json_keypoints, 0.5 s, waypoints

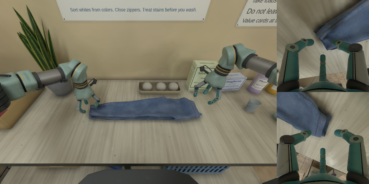R 589 -348 983, -1 16 -99, -8 -98 -16, 71, tips 0 -44 146, 38 22 147, -38 22 147. L 573 277 919, -1 5 -100, 12 -99 -5, 57, tips 0 37 147, 31 -18 147, -31 -18 147. Base. Head 0 42. Camera 111 0 1447, 74 0 -67, 0 -100 0
{"right": {"points": [590.3, -367.7, 1101.4, 593.1, -303.5, 990.4, 585.9, -393.0, 975.7], "thumb": [0.0, -43.5, 146.4], "index": [37.8, 21.7, 146.9], "middle": [-37.7, 21.5, 147.0]}, "left": {"points": [574.0, 271.7, 1038.4, 577.7, 239.3, 916.8, 568.8, 315.3, 920.3], "thumb": [0.0, 36.6, 146.7], "index": [31.3, -18.2, 146.5], "middle": [-31.2, -18.0, 146.9]}, "base": [0.0, 0.0, 0.000], "head": [0.001, 0.732]}

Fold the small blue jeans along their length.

{"right": {"points": [589.8, -364.2, 1103.8, 590.8, -302.6, 991.2, 587.9, -393.2, 978.7], "thumb": [0.0, -43.7, 146.8], "index": [38.1, 21.8, 146.9], "middle": [-38.0, 21.6, 147.1]}, "left": {"points": [571.7, 282.1, 996.4, 575.2, 239.6, 877.8, 567.2, 316.1, 875.1], "thumb": [0.0, 36.5, 147.1], "index": [31.7, -18.6, 146.7], "middle": [-31.5, -18.1, 147.0]}, "base": [0.0, 0.1, 0.000]}
